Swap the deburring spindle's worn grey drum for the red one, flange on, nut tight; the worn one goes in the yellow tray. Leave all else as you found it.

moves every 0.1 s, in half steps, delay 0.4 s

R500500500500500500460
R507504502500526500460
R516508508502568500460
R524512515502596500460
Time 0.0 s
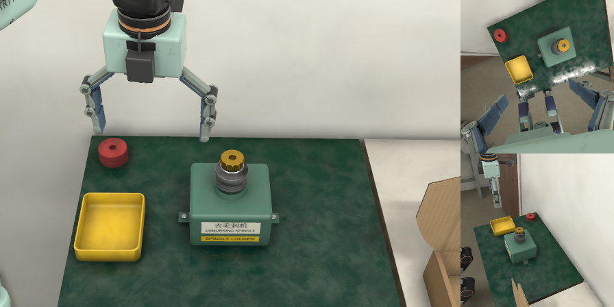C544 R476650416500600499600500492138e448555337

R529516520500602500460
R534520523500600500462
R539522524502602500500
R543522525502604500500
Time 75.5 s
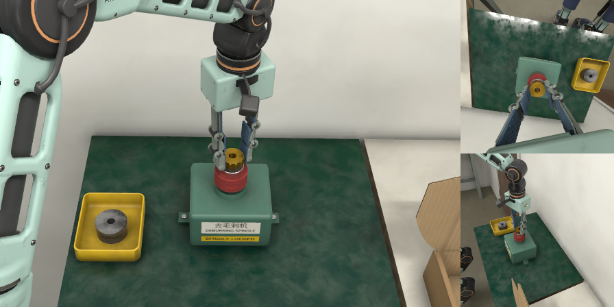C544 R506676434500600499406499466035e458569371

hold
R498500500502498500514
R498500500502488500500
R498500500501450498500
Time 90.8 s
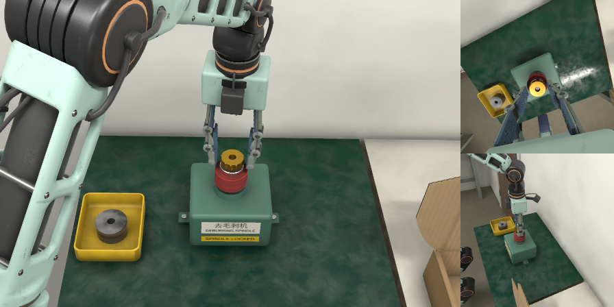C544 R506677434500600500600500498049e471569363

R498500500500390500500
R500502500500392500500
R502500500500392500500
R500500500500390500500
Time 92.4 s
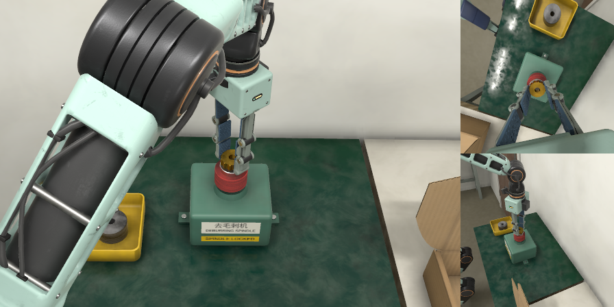C544 R506677434500600500437500578035e486572356

R500500500500600502500
R500500500500600502500
R500500500502600501500
R500500500502600500500e484496504
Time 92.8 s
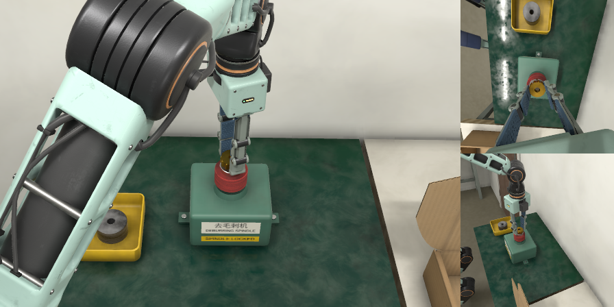C544 R506677434500600500473500596035e484571357

R500500500502598500500
R500500498502600500500
R500500498502602500500
R500500498502602500500
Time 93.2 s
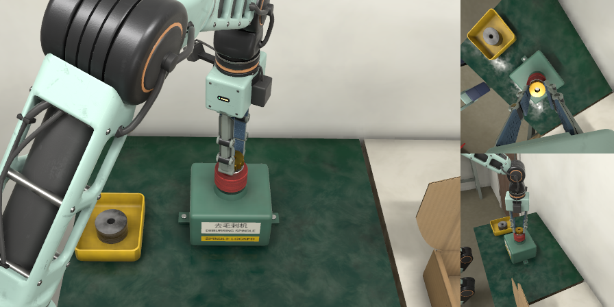C544 R506677434500600500546500589035e479570359

R500500498502600500500
R500500498502598500500
R500500498502600500500
R498500499500600500500
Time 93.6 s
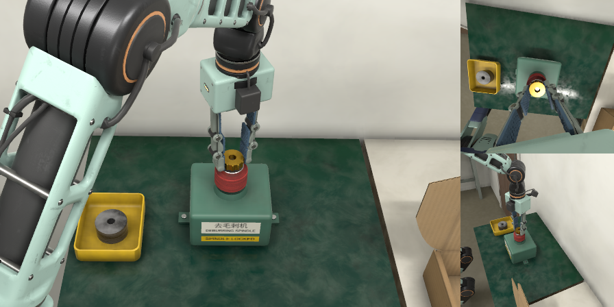C544 R506677434500600500595500532035e475569361

R498500499500598500500
R498500499502584500500
R498500499502572500500
R498500499500564502500
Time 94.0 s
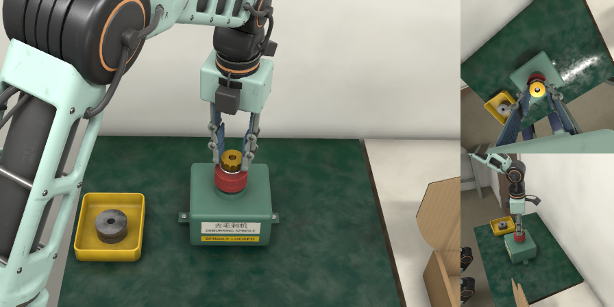C544 R506677434500600500591500458035e471569363

R498500499500562502500
R498500499500562502500
R498500499502564501500
R498500499502552500500
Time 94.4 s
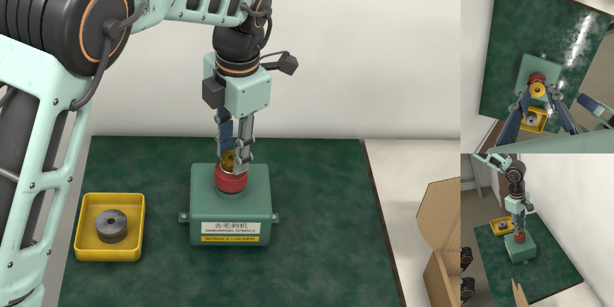C544 R506677434500600500550500413035e467569365

R502500500500480500500
hold
hold
hold
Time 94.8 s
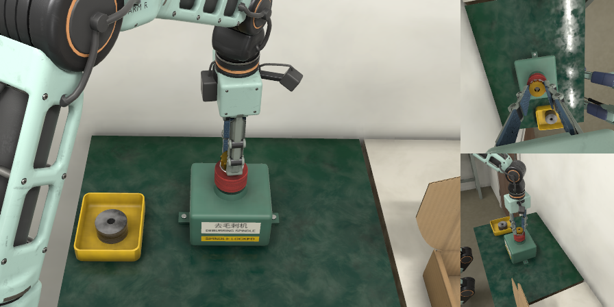C544 R506677434500600500510500401036e464569367

hold
R502500500500500498517
hold
hold
R500500500500500500500
